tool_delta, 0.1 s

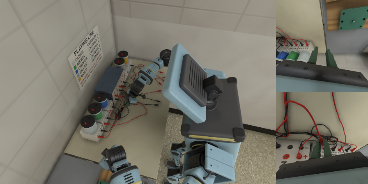R -79 1016 718, -41 91 -11, 24 0 -97, 11. L -160 888 287, -35 91 25, -58 0 -82, 26. Base. Camera 1109, 1 77 64, 100 -1 0

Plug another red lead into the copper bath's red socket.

R480509515513500527489 L500500500500500500500
